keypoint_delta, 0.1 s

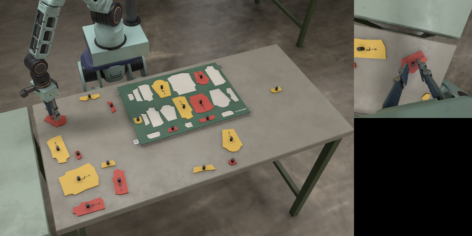R -512 1190 1049, 0 100 0, -74 0 67, 30. Base. Camera 1222, 1 76 66, 100 -2 0

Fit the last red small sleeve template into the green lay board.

R500511500 B500500500
